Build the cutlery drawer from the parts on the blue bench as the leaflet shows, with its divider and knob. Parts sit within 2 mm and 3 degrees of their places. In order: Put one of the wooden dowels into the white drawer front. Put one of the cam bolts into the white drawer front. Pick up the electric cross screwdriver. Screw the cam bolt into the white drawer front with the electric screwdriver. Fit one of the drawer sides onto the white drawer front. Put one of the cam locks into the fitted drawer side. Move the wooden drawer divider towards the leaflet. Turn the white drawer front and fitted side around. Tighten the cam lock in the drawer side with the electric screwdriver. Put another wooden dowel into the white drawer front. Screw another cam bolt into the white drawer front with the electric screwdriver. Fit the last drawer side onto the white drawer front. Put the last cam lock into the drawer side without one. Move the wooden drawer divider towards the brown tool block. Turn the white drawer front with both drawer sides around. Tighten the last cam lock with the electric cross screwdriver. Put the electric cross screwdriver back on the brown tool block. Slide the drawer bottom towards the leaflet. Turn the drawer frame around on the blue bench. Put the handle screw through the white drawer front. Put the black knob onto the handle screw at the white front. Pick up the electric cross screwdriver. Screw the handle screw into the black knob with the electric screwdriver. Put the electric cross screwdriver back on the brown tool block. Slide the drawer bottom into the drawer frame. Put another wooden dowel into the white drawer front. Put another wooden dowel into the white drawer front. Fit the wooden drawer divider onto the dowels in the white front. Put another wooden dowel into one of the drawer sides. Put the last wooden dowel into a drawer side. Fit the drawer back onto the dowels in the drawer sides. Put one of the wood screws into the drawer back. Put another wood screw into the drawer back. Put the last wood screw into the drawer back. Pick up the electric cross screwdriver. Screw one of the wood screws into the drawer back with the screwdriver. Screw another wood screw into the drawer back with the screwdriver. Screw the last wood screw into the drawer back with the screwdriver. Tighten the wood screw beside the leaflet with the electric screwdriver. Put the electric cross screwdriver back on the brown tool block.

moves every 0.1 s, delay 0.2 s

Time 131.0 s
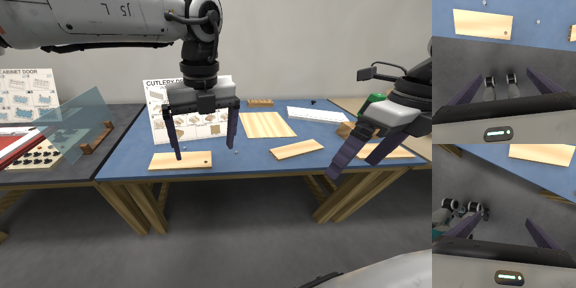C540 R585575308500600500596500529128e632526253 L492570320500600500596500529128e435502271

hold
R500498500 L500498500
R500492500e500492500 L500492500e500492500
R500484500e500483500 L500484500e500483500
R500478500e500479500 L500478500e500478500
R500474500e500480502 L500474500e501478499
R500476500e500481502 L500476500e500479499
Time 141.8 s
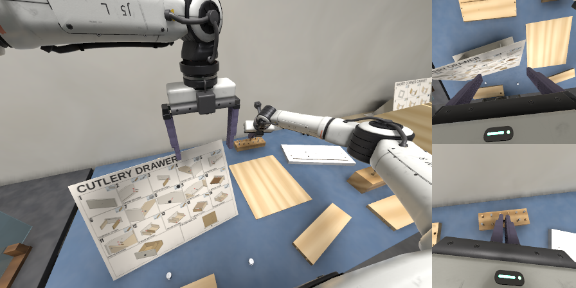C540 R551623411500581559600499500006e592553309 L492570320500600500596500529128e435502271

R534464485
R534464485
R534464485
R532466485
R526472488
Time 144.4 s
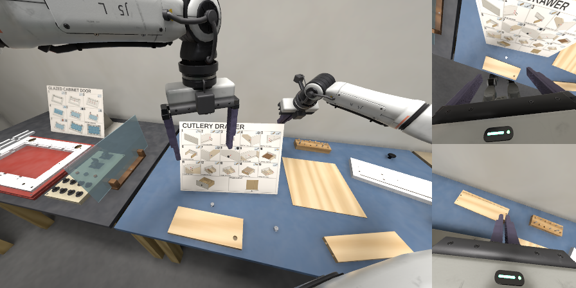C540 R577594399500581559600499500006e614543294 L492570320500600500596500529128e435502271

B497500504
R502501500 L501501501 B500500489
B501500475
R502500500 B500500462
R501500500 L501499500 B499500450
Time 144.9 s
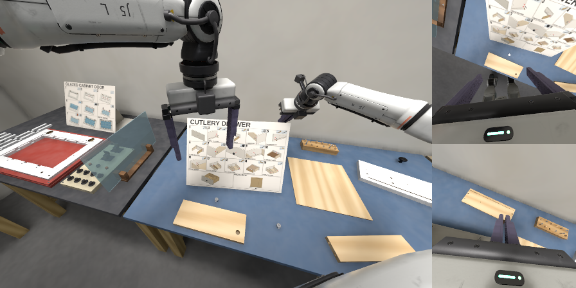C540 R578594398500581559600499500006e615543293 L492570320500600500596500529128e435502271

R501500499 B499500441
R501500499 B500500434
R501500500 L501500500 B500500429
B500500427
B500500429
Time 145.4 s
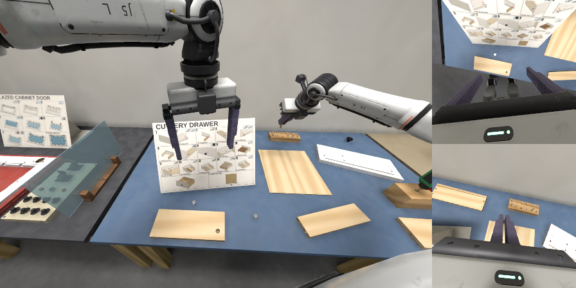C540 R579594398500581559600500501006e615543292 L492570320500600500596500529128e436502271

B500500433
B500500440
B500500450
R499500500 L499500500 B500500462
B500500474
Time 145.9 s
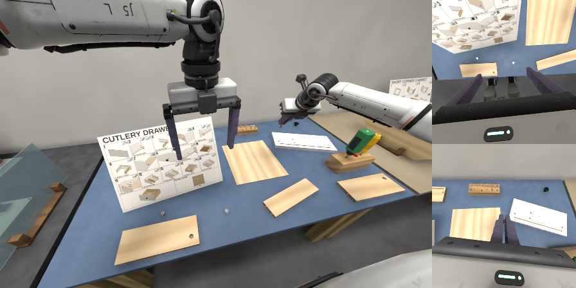C540 R579594398500581559600500501006e615543292 L492570320500600500596500529128e436502271

R498500500 B500500488
R497500501 L498500500 B506500498
R498500501 B518500501
B533500500
B545500500
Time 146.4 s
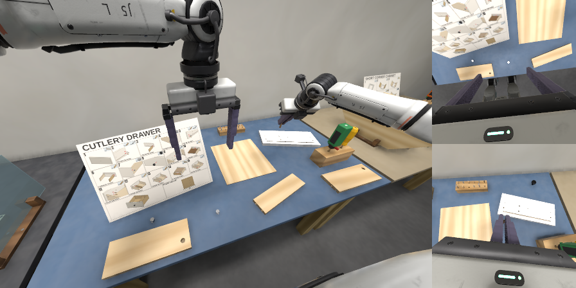C540 R578594399500580559600500501006e614543294 L492569321500600501596500529128e435502272

B554500500
B558500500
B558500499
B553500499
B544500500
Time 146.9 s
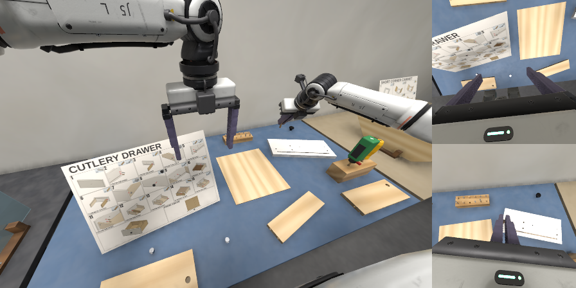C540 R578595398500581559600500501006e615543293 L492570320500600500596500530128e435502271

B532500500
B518500500
L501499498
hold
hold
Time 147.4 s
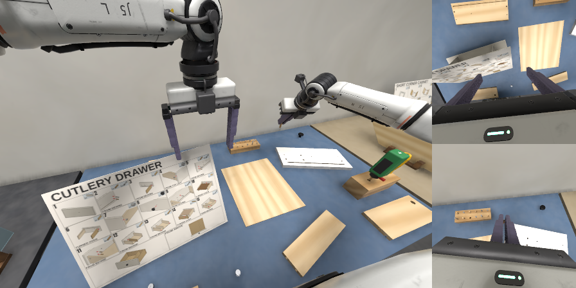C540 R578595398500581559600500501006e615543292 L492570320500600500596500529128e435502270

hold
hold
hold
hold
R504509496
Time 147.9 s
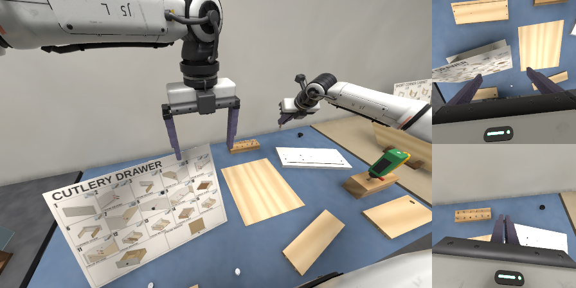C540 R578594398500581559600500501006e614543293 L492570320500600500596500529128e435502271

R508520492500501500500
R512529488500502500500
R514535486500502500500
R515538484500502500500
R516539484500502501500
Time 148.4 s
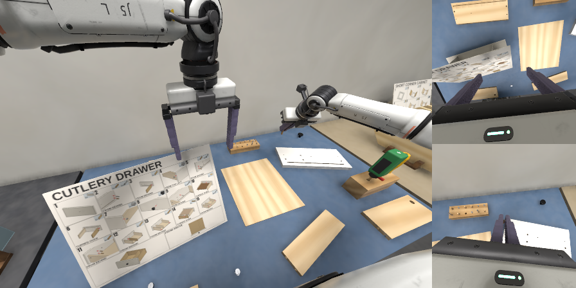C540 R583606394502581559600499498006e618546288 L492570320500600500596500529128e435502271

R516538484500502501500
R514536485
R511529488500501500500
R508520491
R504510495499501500500
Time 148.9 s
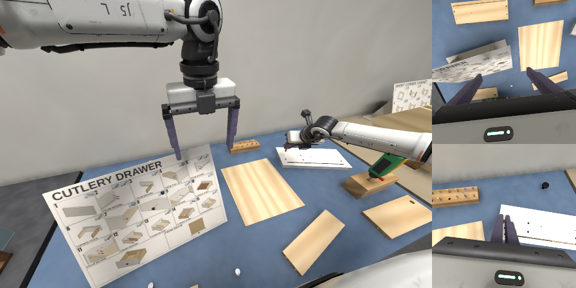C540 R590626386503581559600500495006e622549282 L492570320500600500596500529128e435502271

hold
hold
R500500500
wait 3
R501508500501500499500
R502515499
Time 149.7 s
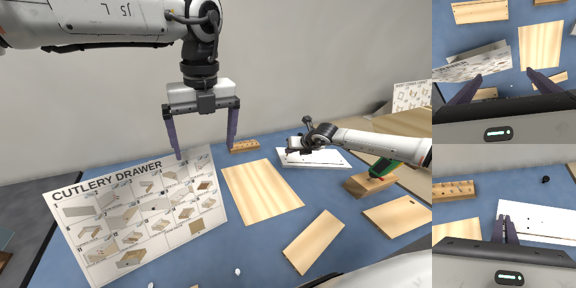C540 R592629384503581558600500494006e623549282 L492570320500600500596500529128e435502271

R501515499
R500509500
R500507500
R500506500
hold
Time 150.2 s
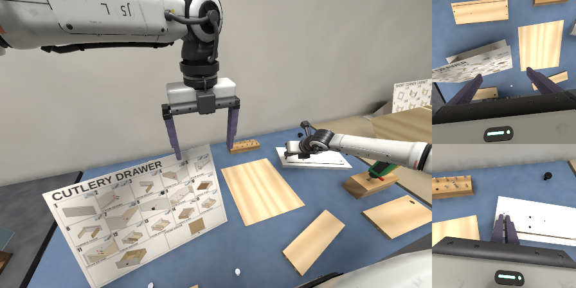C540 R592634384504581559600500494006e622551283 L492570320500600500596500529128e435502271

R500502499
R500502499500500500500
hold
hold
R501505499499500500500
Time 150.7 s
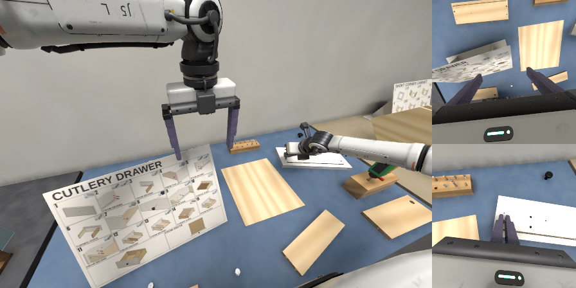C540 R592635384504580560600499494006e622551283 L492570320500600500596500529128e435502271

R501508498498500500500
R502510497
R502513496497501499500
R502516495
R503518494496500499500
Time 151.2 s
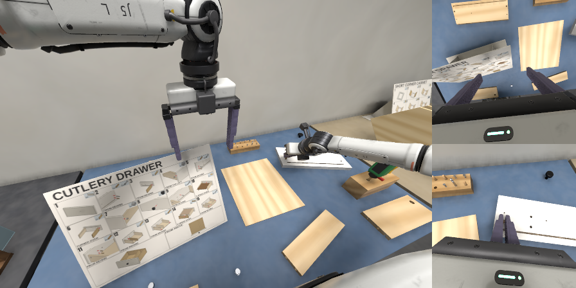C540 R592636384504580560600499494006e622552284 L492570320500600500596500529128e435502271

R503520494
R503521493495500499500
R503520493
hold
hold
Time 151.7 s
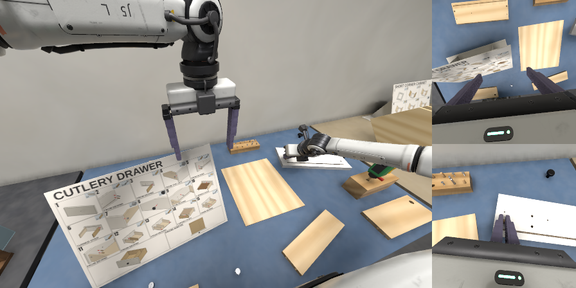C540 R592638384504581559600499494006e621553285 L492570321500600500596500529128e436502272

hold
R502513497498501500500
R501509500500500500500
R500505500500500500500
R500501500500500500518
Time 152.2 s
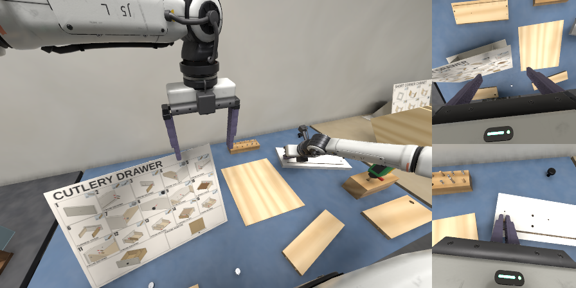C540 R592639384504580559600499494006e621553284 L492570321500600500596500529128e436502272

R500500500
hold
hold
hold
hold
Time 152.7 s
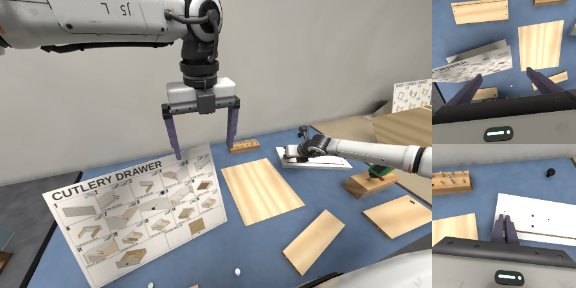C540 R592639384504580560600499494016e621552283 L492570320500600500596500529128e435502271

R500498500
R499489501
R495480503500500500496
R483481510
R471487517499499500500e486499519
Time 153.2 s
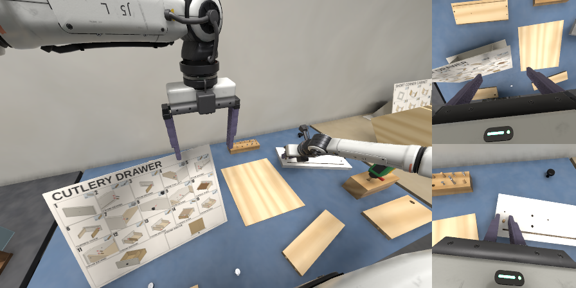C540 R592635384504580560600499494024e622551283 L492570320500600500596500529128e435502271

R463489523499498500500
R460490525
R458491524500498500500
R458489525
R459490524500498500500
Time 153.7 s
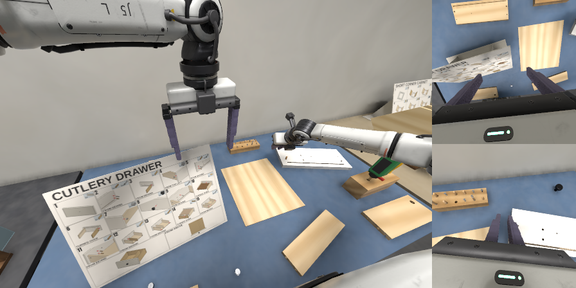C540 R574628395502581559600500496020e610553296 L492570320500600500596500529128e435502271

R460491523
R468492519501499500500
R477494513501499500500
R489497507
R496499503
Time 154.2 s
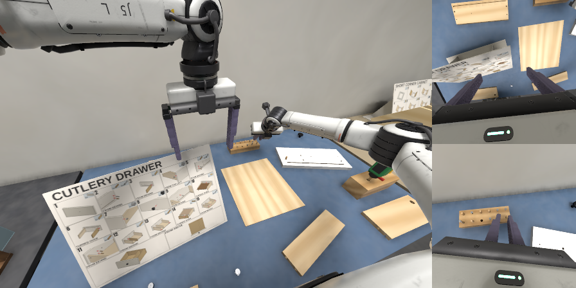C540 R554623407501581559600499499020e595554307 L492570320500600500596500529128e435502271

hold
R500500500
hold
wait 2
R500509503
R501517505499500501500
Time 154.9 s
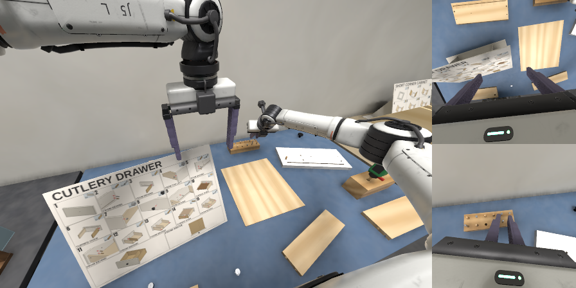C540 R552623408501580559600499500020e594554308 L492570320500600500596500529128e435502271

R501518505
R501513503
R499510501
R499509501
hold
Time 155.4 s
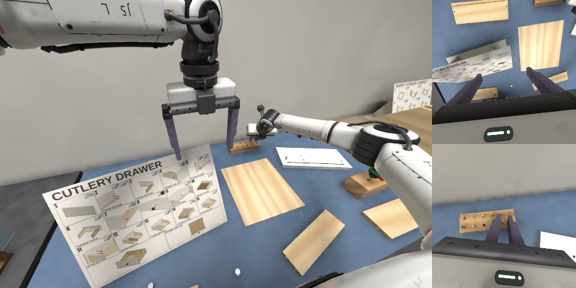C540 R552630410500581559600500500020e591557309 L492570320500600500596500529128e435502271

R501502500
hold
R500500500500500500480
hold
hold
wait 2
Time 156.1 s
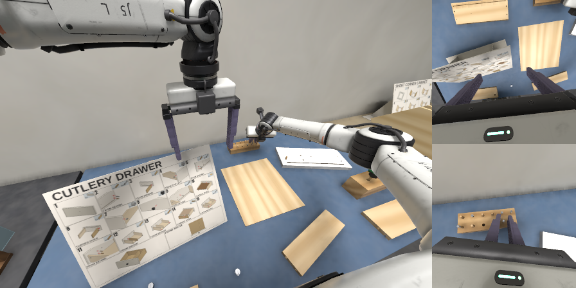C540 R552632410500581559600500500019e590558309 L492570320500600500596500529128e435502271

hold
hold
hold
R500493500
R500486500
R501484500
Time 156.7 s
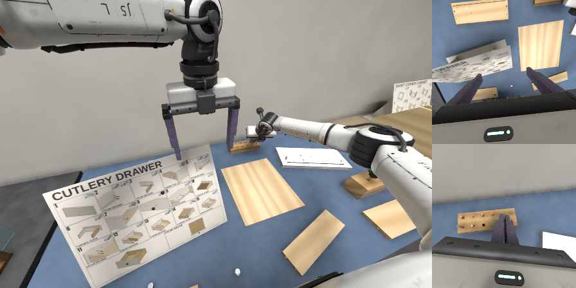C540 R552631410500581559600500500004e591557309 L492570320500600500596500529128e435502271

R502487499
R511492495
R523498490
R535502485500501500500
R542503481500502500500
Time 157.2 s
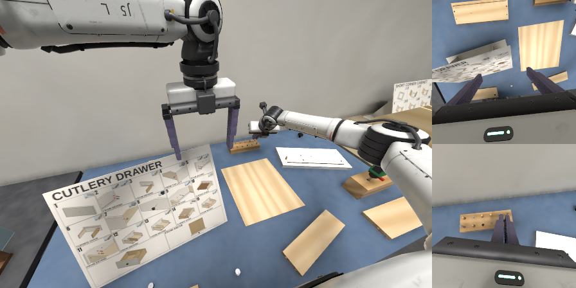C540 R557625408500581559600500500004e597554306 L492570320500600500596500529128e435502271

R545502480
R545502480499502500500
R545502480499502500500
R543502481500502500500
R535501485
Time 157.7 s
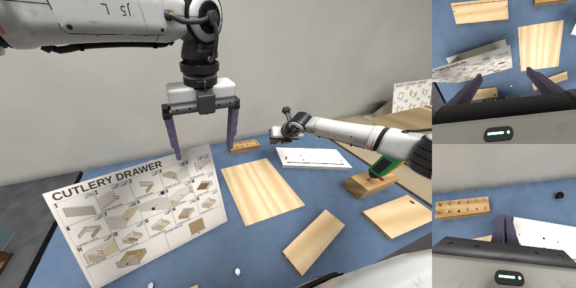C540 R581626397502581559600500496004e613552293 L492570320500600500596500529128e435502271

R525501489
R513501494499501499500
hold
hold
R500500500
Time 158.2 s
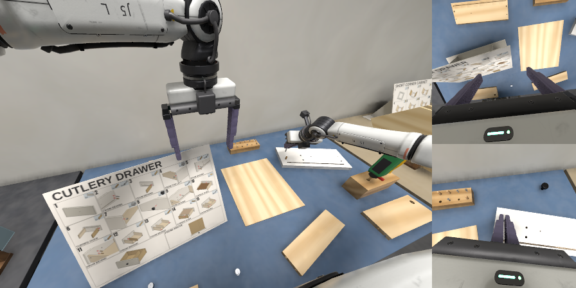C540 R593627392504581558600500495004e619551286 L492570320500600500596500529128e435502271

hold
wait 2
R500508500501500501500
R500515500
R500514500
R500510500
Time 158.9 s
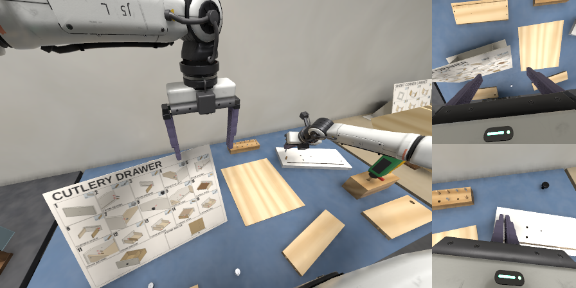C540 R593630392503581559600500494004e619552287 L492570320500600500596500529128e435502271

R500507500
R500506500
hold
hold
hold
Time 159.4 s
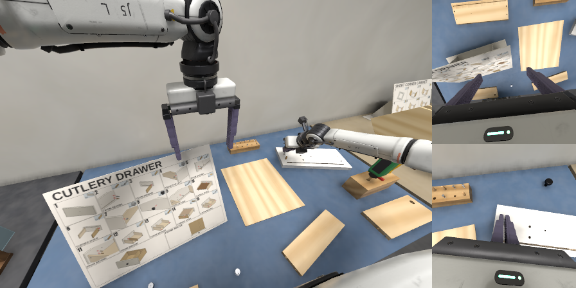C540 R593633392503581559600500494004e618553287 L492570320500600500596500529128e435502271

R500502500500500500519
hold
hold
hold
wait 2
R501494499
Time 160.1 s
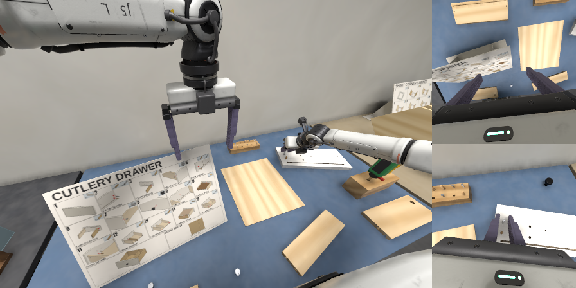C540 R593634392503581559600500494023e618553287 L492570320500600500596500529128e435502271

R502483498499501500500
R508477493499505500540
R519479483499512500540
R527483476499516500540
R530485473498518499540
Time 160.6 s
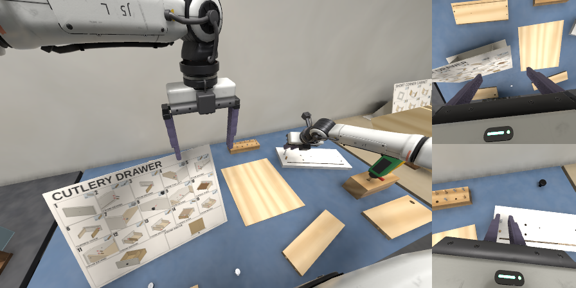C540 R597626388508581558599500485023e622550283 L492570320500600500596500529128e435502271

R531486473498519499529
R530486473499519499500
R530486472499518499500
R530486472500518498500
R531486472500519498500
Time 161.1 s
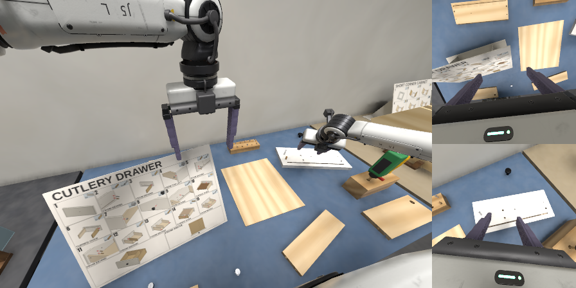C540 R613618373528582550588499453071e627546274 L492570320500600500596500529128e435502271

R530486472501519498500
R530486472502518497500
R530486472502518497500
R530485472502518496500
R530485472503518496500
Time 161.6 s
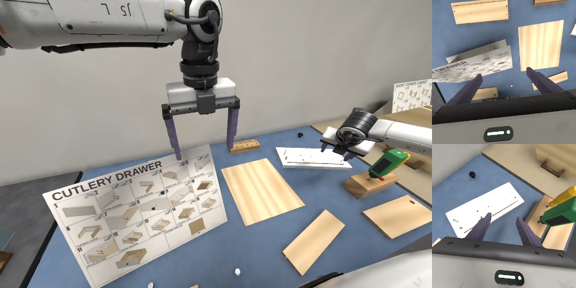C540 R630610357547579539566497425071e631543265 L492570320500600500596500529128e435502271

R530485471504518496500e505499486
R530485471504518496500e505499485
R527486474503516496500e504499487
R523488477503514496500e503499490
R516492484502510497500
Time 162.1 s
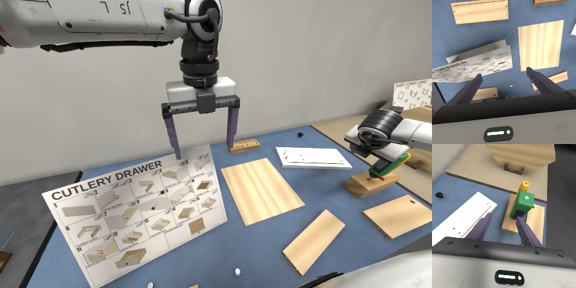C540 R646601341564573526538499407071e633541256 L492569320500600500596500529128e435502271

R507497493
hold
R500500500
hold
hold
hold
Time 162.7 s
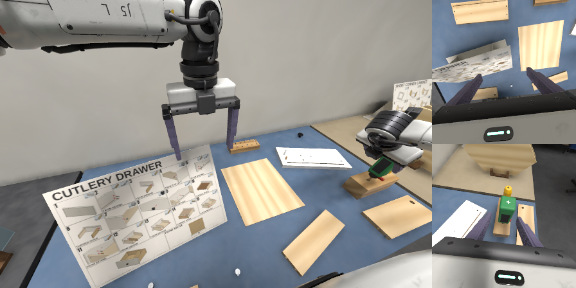C540 R650599337568570521530500404071e634541254 L492570320500600500596500529128e435502271

hold
R508509503500499500500
R517517505500498500500
R521521505500497500500
R520521505500497500500
R515515504500498500500
R509509503
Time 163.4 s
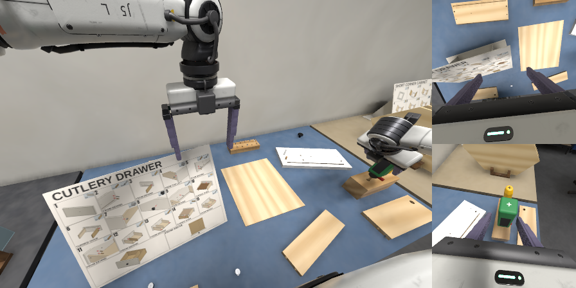C540 R657607339567571523532500405071e634541254 L492570320500600500596500529128e435502271

R504504501
hold
R500500500
R500500500500499500460
R500500500500499500460
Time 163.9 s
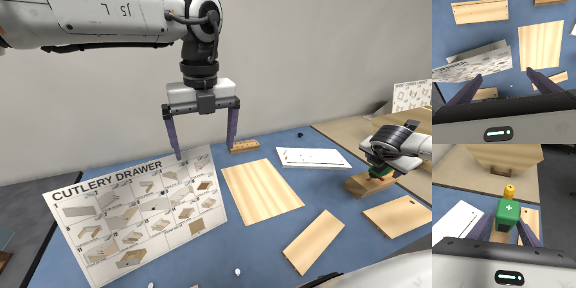C540 R661610340567570524534500406071e634541254 L492570320500600500596500529128e435502271

R500500500500500500460
hold
hold
R500500500500500500460
R500500500500500500490
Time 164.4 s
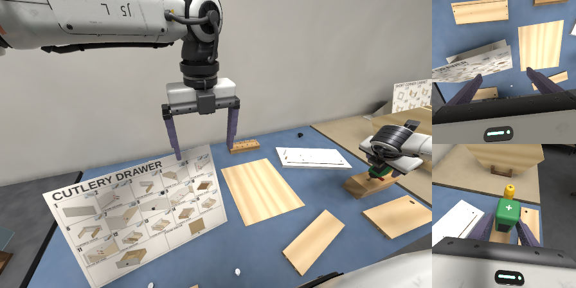C540 R661610340567571524534500406044e634541254 L492570320500600500596500529128e435502271

R500500500500500500490
R500500500500500500490
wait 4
R500487500
R500474500
R500464500
R500462500
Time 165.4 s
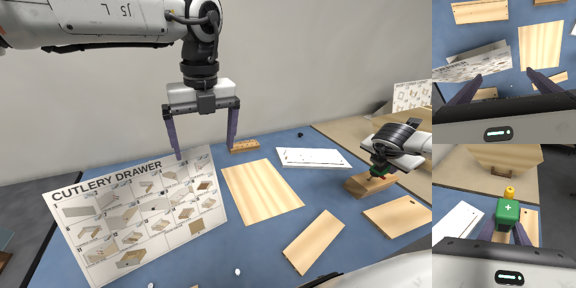C540 R660605340566571524534500406041e634540252 L492570320500600500596500529128e435502271

R500465500
R500472500e501504498
R500483500e500504499
hold
hold
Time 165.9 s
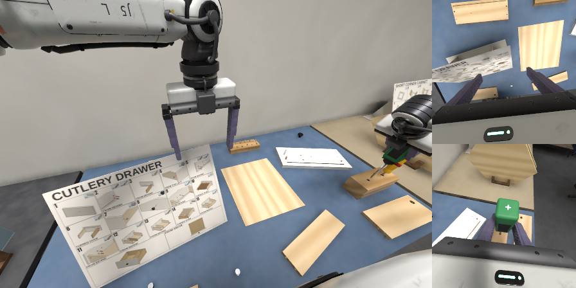C540 R660589340566571524534500406041e634541250 L492570320500600500596500529128e435502271

hold
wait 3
R499499501
R494498505500500501500
R486496512
R477492520500499502500
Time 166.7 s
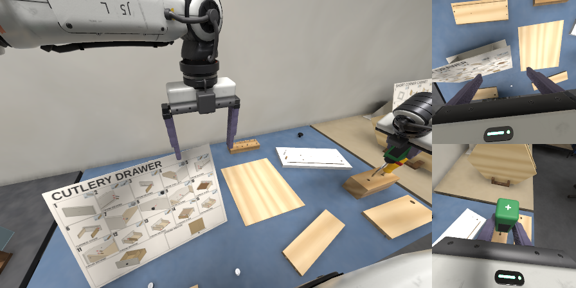C540 R660589340567571524534500406041e634541252 L492569320500600500596500529128e435502271

R470486526500498502500
R465478529500498501500
R464470528500498499500
R467466524500498498500e486493534 Le499500500
R473466518501498498500e487487526
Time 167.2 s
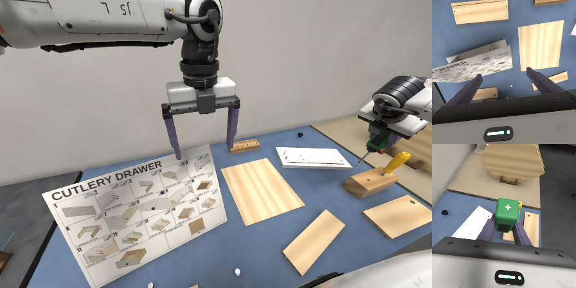C540 R645582353564573525536500407041e629542269 L492569320500600500596500529128e435502271

R478466515
R485476509501499498500
hold
R500498500
hold
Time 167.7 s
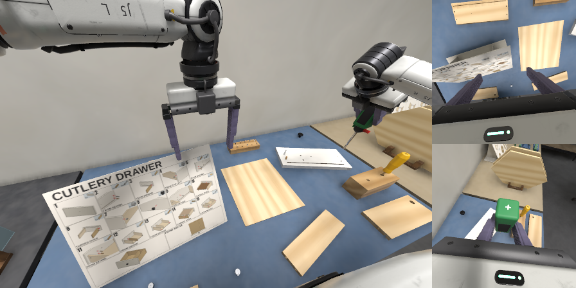C540 R635568361565571527539500408041e625538278 L492570320500600500596500529128e435502271

hold
hold
hold
R491505506
R481511514500499500500
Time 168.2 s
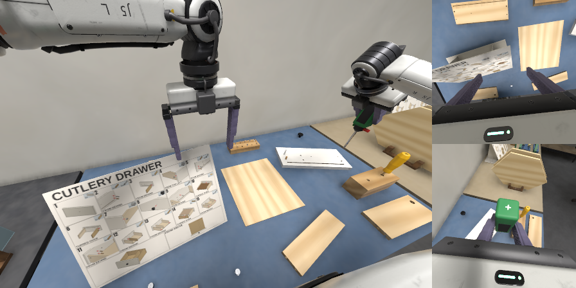C540 R635568361565570528539500408041e625538278 L492570320500600500596500529128e435502271

R472515521
R467519525500498500500
R465520527
R465521527500498500500e477497526
R464521527500497500500
